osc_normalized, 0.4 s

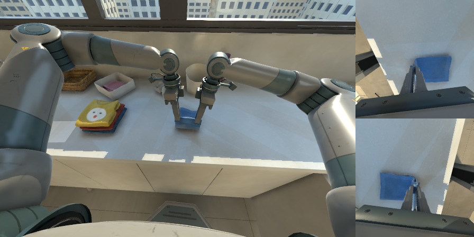R 530 -50 91, -8 14 -99, -99 6 9, 11. L 532 49 94, -10 -14 -99, 99 -6 -10, 8. Base. Head 6 48. Camera 135 8 522, 67 7 -74, 10 -99 0

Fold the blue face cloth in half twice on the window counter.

[0.227, -0.012, -0.046, 0.007, 0.165, 0.002, 0.86, 0.237, -0.014, -0.054, 0.015, 0.174, 0.004, 0.90, 0.000, 0.000, 0.000, 0.000, 0.000]
